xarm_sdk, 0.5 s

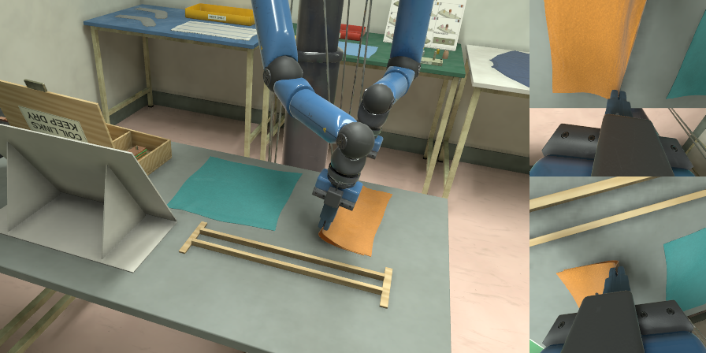R 517 -69 52, -8 -15 -99, -44 -88 17, 2. L 291 49 53, -4 -15 -99, -45 -88 16, 2. Base. Camera 1346 -312 672, -85 10 -51, 8 100 5
right.set_servo_cartesian([517.3, -69.2, 52.3, 170.4, 0.2, -26.8])
right.set_gripper_position(22)
left.set_servo_cartesian([290.6, 48.7, 52.8, 171.0, -1.7, -26.8])
left.set_gripper_position(22)
base.move(0.0, 0.0, 0.0)

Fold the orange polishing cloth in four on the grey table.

right.set_servo_cartesian([498.1, -107.5, 15.8, 168.2, 0.3, -26.8])
right.set_gripper_position(275)
left.set_servo_cartesian([272.0, 10.8, 16.4, 168.2, 0.6, -27.1])
left.set_gripper_position(275)
base.move(0.0, -0.1, 0.0)
